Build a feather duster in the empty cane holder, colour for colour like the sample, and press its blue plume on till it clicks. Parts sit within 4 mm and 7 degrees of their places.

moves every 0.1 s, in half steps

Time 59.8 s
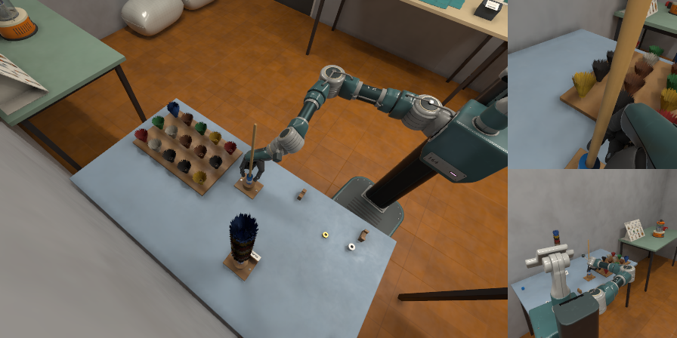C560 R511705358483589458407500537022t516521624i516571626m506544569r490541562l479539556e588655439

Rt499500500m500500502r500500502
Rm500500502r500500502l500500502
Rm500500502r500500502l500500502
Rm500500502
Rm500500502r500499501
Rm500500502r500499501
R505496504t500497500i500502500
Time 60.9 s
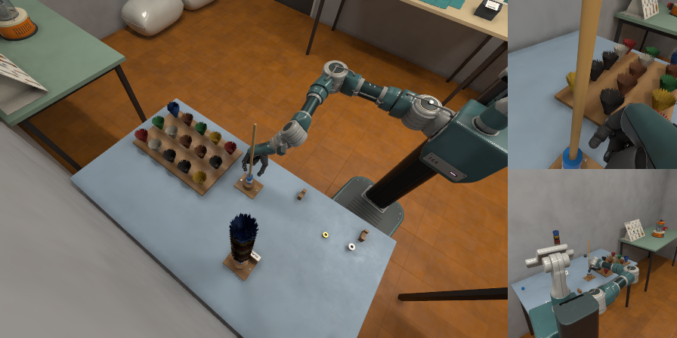C560 R515703364485589457405500532026t515519624i515575625m506544574r490540566l479539559e592654446

R595484503500464500500
R602494474500462500500
R600502452500460500500
R597506444500460500500
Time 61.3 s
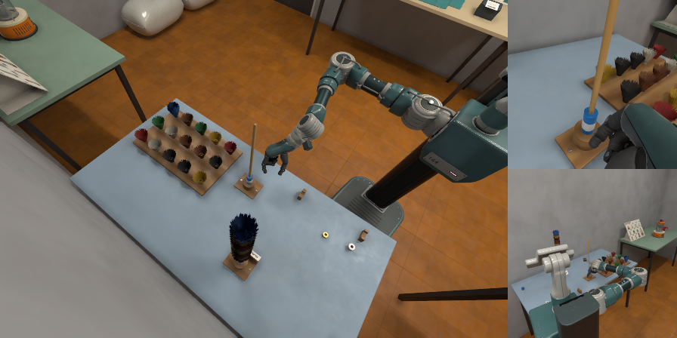C560 R533701362495589455400500510026t515519624i515575625m506544574r490540566l479539559e599652455

R595508439500460500500
R592510440500460500500
R589510434500460500500
R589512431500460500500
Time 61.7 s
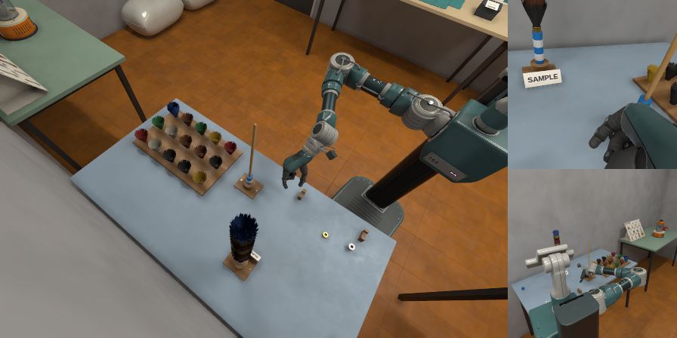C560 R553703349508589455402499481026t515519624i515575625m506544574r490540566l479539559e598652454

R586514429500462500500
R584516427500462500500e470510461
R586516426500460500500e468508454
R583516426500460500500
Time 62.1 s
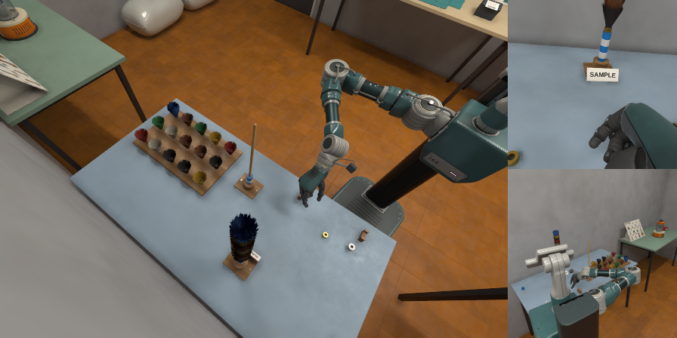C560 R573707332522589460413499451026t515519624i515575625m506544574r490540566l479539559e592655445

R581518425500462500500
R580520424500462500500
R581520422500462500500
R580522421500462500500e469514420
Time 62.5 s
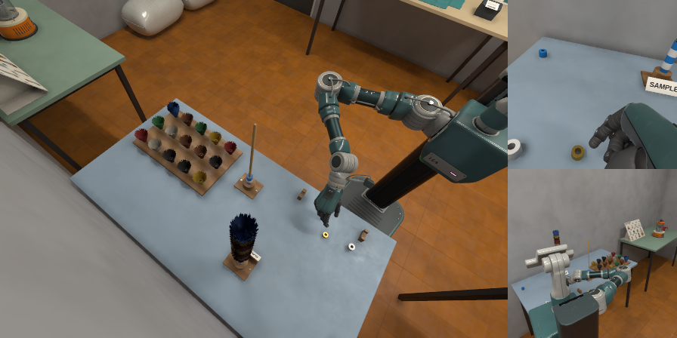C560 R588710318531589467428500431026t515519624i515575625m506544574r490540566l479539559e585659431

R575522422500462500500
R571520424500464500500
R559518438500470500500
R543514453500478500500
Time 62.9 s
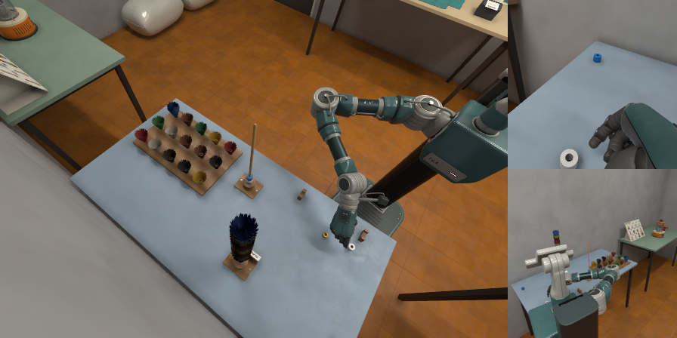C560 R603715302539589477449500414026t515519624i515575625m506544574r490540566l479539559e580662413

R524506476498488499500
R509502492
hold
hold
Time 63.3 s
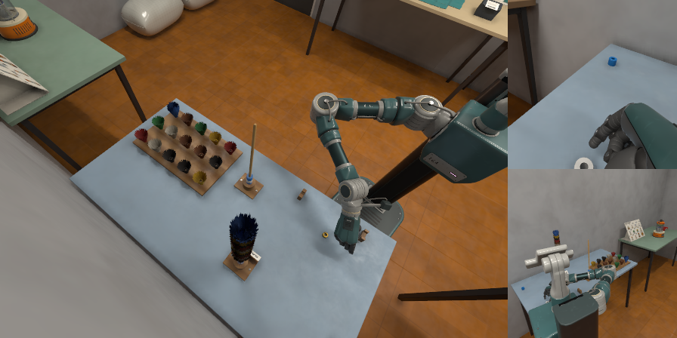C560 R607717297541589480455500410026t515519624i515575625m506544574r490540566l479539559e579663409

hold
hold
R504512495
R505526491
R505534494
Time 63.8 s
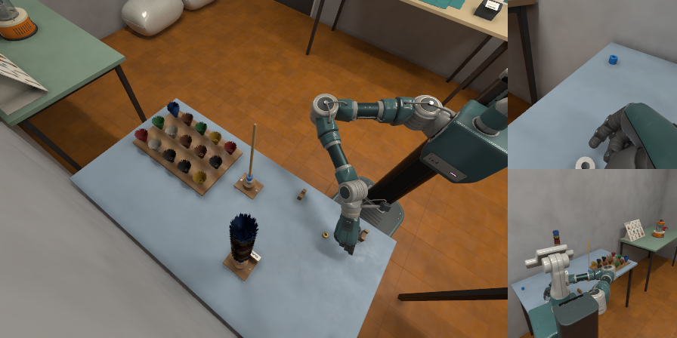C560 R607719297541589480455500411026t515519624i515575625m506544574r490540566l479539559e579664408

R503532497500500503500
R503520500
hold
hold
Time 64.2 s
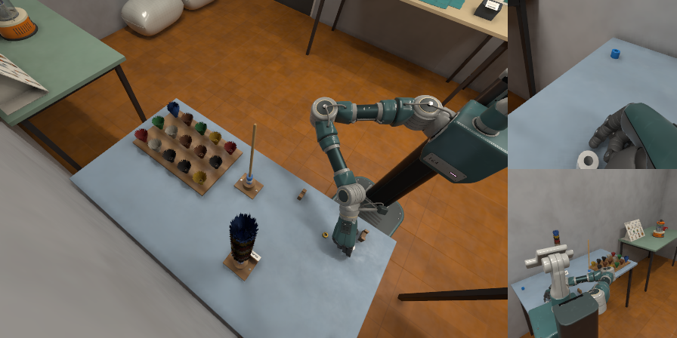C560 R607724296540589480455500411026t515519624i515575625m506544574r490540566l479539559e580666407

Rt500504500i500497500
Rt500506500i500495500
Ri500495500
Rt500505500i500495500
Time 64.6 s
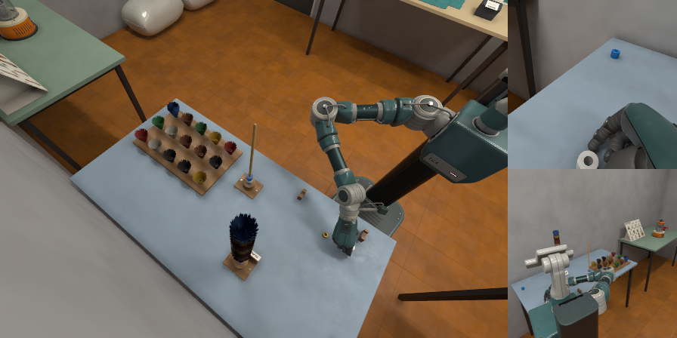C560 R607724296540589480455500411018t515524624i515571625m506544574r490540566l479539559e580666407

Rt500504500i500495500
Rt500504500i500495500
Rt500504500i500495500
Rt500505500i500495500
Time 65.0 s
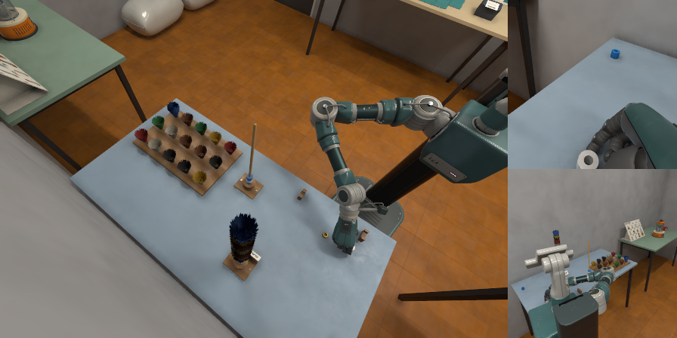C560 R607724296540589480455500411012t515528625i515566626m506544574r490540566l479539559e580666407

Rt500502500i500497500
Rt500504499i501495499r500500499
Rt500508497i501491497m500500497r500500497l500500498
Rl501500497
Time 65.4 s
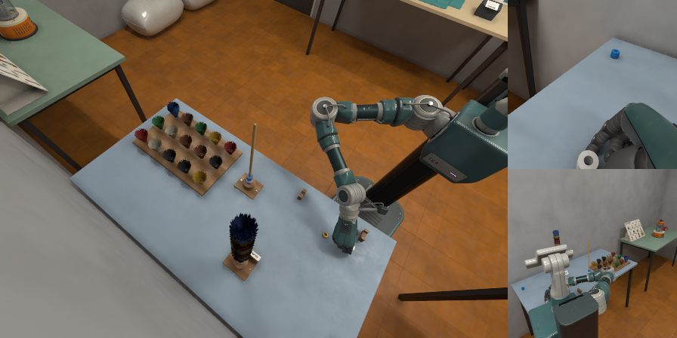C560 R607724296540589480455500411009t515529624i515563625m506544572r490540564l479539558e580666407

R502496501t501510498i501491498m500500497r500500497
R493480505500504500500t501510498m500500497r500500497l501501497
R480460511500510500500i501491498m500500497r500500497
R459440523500518500500m500500497r500500497l500500498
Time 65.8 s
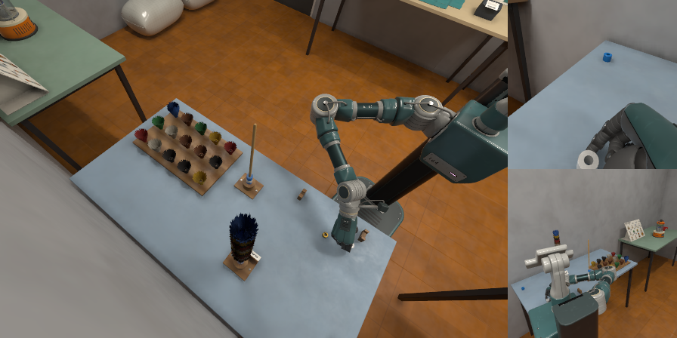C560 R604718298539589478451500413009t515530624i515564626m506544569r490540561l479540555e580664409

R443428535500526500500m500500497r500500497l500500498
R435418544500530500500e507456559
R433418550500532500500m500500497r500501498l500501498
R436420553500532500500
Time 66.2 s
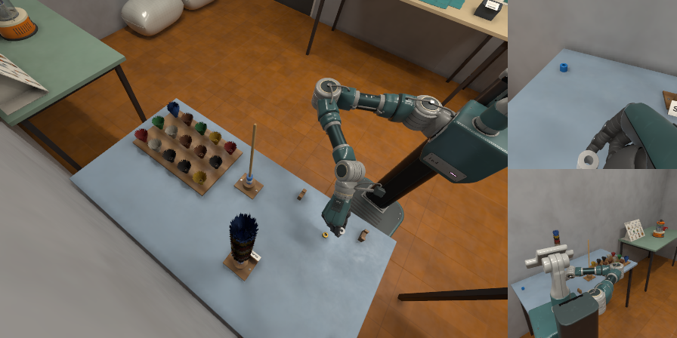C560 R590702307533589469433499426009t515530624i515564626m506544565r491541558l479540552e581656422

R437422557500532500500m500500497r499501498
R438422560500532500500
R438422562500532500500m500501499r499501499l500501499
R439424564500532500500
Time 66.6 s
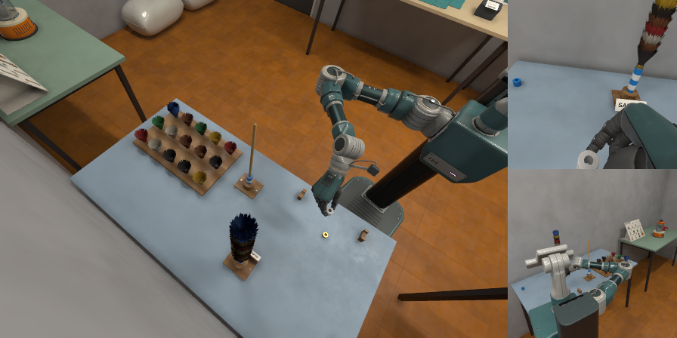C560 R576685320525589462417499444009t515530624i515564626m507545563r490542556l478541551e585651434

R441424565502532501500
R442426566502532501500
R442426569500532500500
R442426569500532500500
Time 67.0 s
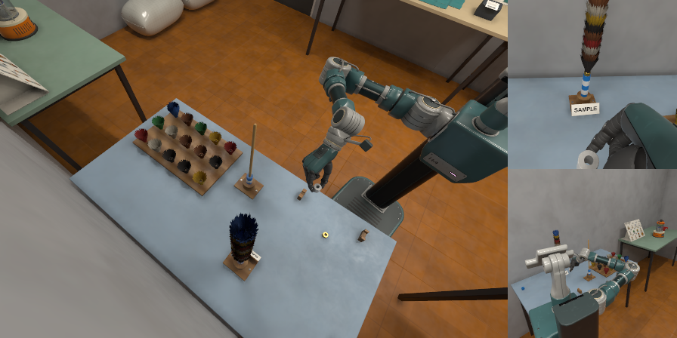C560 R563670334516589457406499465010t515530624i515564626m507545563r490542556l478542551e590648443

R442426569500532500500
R442428569501530498500
R441428571503532500500
R441428568502532501500
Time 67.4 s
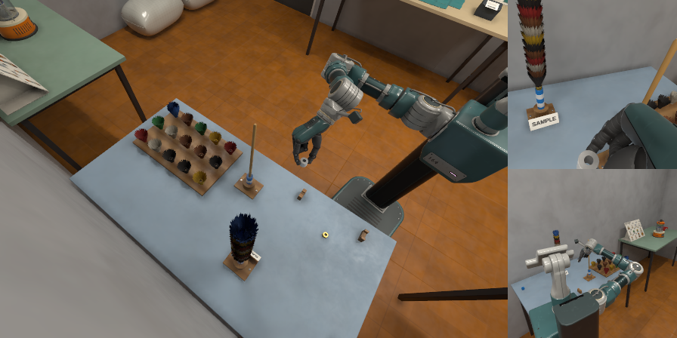C560 R551657347507589455401500484010t515530624i515564626m507545563r490542556l478542551e593647447

R439426564499532502500
R436426561500532500500e498480493
R435426557502532501500
R428424549502532501500
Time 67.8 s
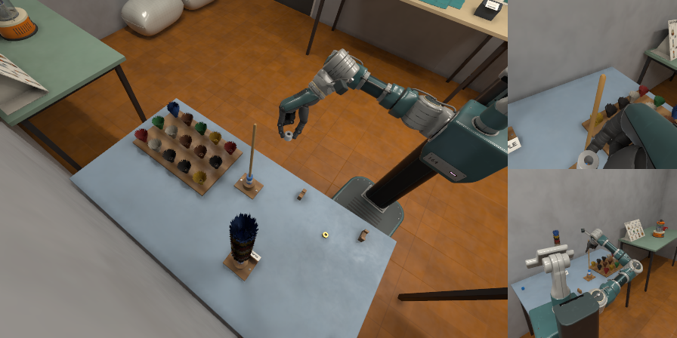C560 R537641361497589454400500507010t515530624i515564626m507545563r490542556l478542551e592643446

R425426538500532500500
R422428520500532500500
R424432505502530501500
R438446492502524501500
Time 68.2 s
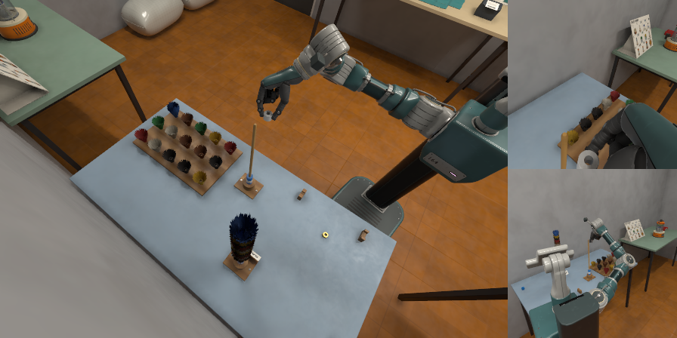C560 R520626366488589456404501529010t515530624i515564626m507545563r490542556l478542551e587636434

R456462486500518503500
R478480489500510503500
hold
hold
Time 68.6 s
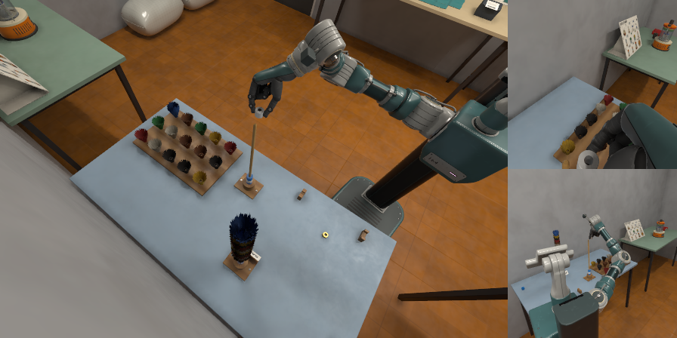C560 R514621365484589457407500537010t515530624i515564626m507545563r490542556l478542551e585632427

R503500500
hold
hold
R499500483506500502500
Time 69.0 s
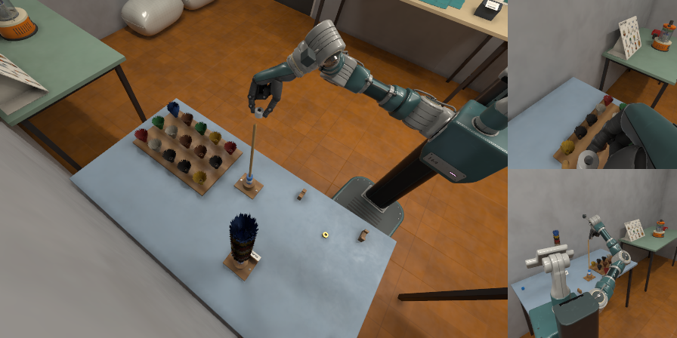C560 R513622365483589458407500537010t515530624i515564626m507545563r490542556l478542551e585632427

R495500466512500505500
R494502461512500505500
R495502472507500504500
R498504487
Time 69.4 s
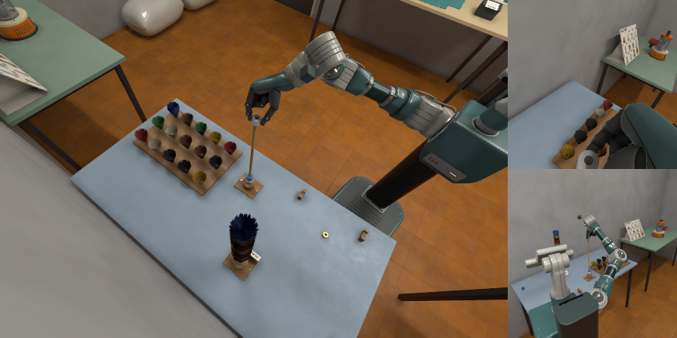C560 R512623358481591464407495536010t515530624i515564626m507545563r490542556l478542551e583630421

R500504497
R500506500
R500506500
R502508501
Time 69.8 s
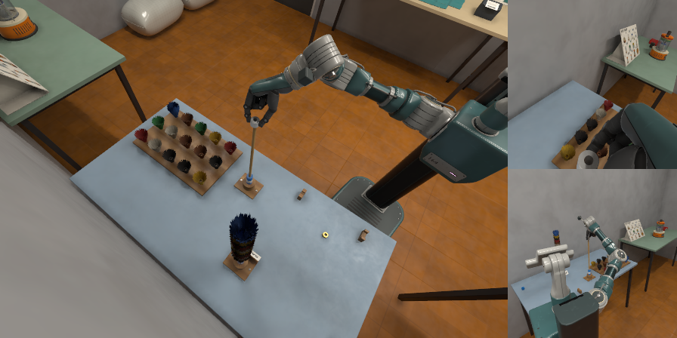C560 R511624358481591464407495536010t515530624i515564626m507545563r490542556l478542551e583631421

R504512501
R504528501
R503548500
R501572498
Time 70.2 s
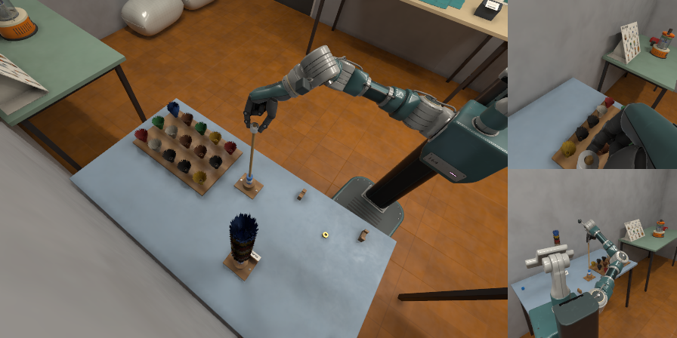C560 R511632358481591464407495536010t515530624i515564626m507545563r490542556l478542551e583634424

R503590500
R503600500
R503604500
R503604500
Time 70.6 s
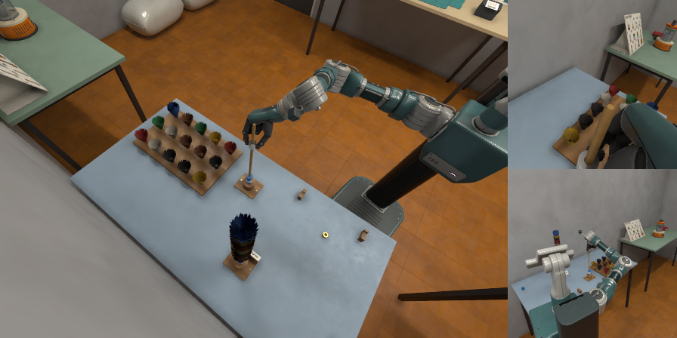C560 R511651358481591464407495537010t515530624i515564626m507545563r490542556l478542551e585642431

R503604500500500500500
R503602500
R503604500t502509498r500501499
R503602500e508518515
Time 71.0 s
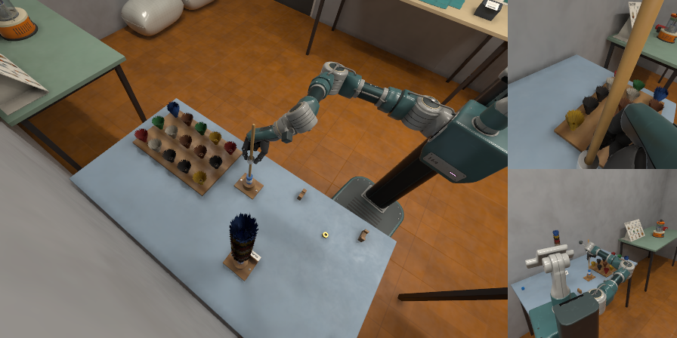C560 R511676358481591464407495537010t515530624i515564626m507545563r490542556l478542551e586649436

R503602500
R502596501
R503590500
R503568500
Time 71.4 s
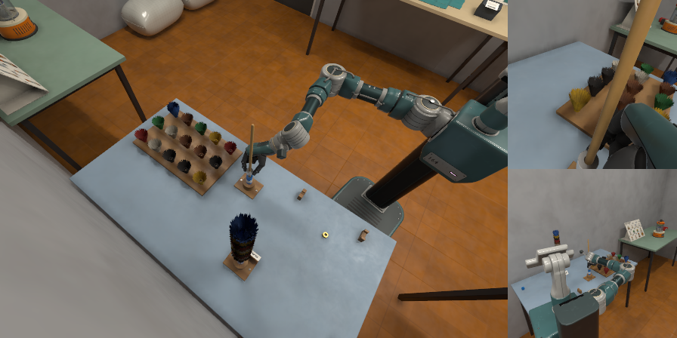C560 R511696358481591464407495537010t516530624i515564626m507545563r490543556l478542551e587652438

R503546500t501507498i501493498
R501522498t500502499i500497499
Rt500499500i500501500
Rt500499500i500502500
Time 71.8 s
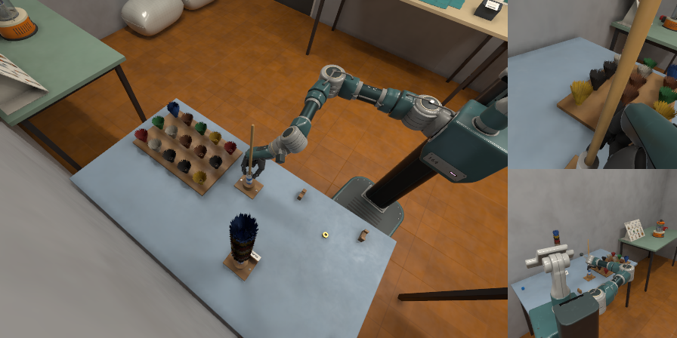C560 R511700358481591464407495537012t516528624i515565626m507545563r490543556l478542551e587654437

Rt500499500i500502500
Rt501498500i500503500
Rt500495500i500506500m500499502r500499501l500499501
Rt500494500i500506500m500501504r500497503
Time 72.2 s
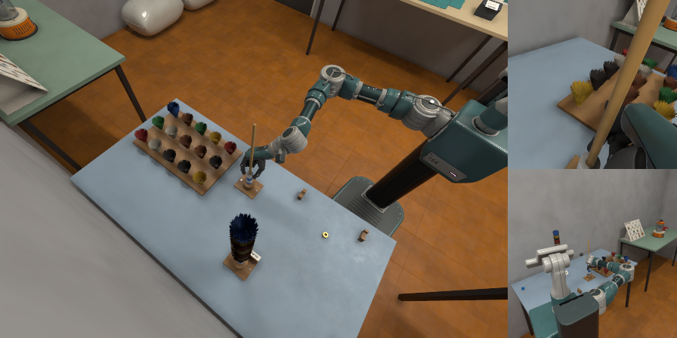C560 R511700358481591464407495537018t516524625i515570626m507545564r490542556l478541551e587654437

Rm500498507r500498506l501498505
Rm500499508l501499504
Rr500500503
Rr500500502l500500502
